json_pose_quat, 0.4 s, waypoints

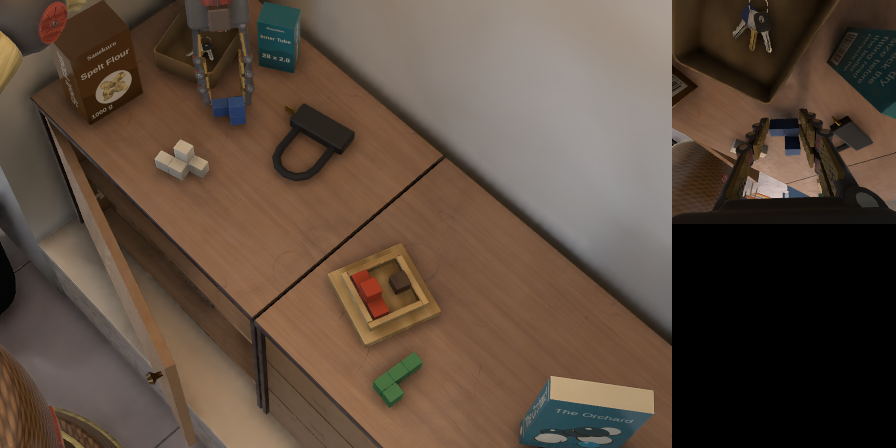R 597 402 48, -8 -36 -93, 98 -20 -1, 48. Base. Camera 356 -519 1305, 22 44 -87, 93 -38 4
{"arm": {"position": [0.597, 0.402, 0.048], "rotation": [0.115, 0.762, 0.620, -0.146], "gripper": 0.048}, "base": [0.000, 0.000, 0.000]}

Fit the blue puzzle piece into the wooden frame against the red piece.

{"arm": {"position": [0.619, 0.302, 0.131], "rotation": [-0.052, 0.751, 0.659, -0.007], "gripper": 0.042}}
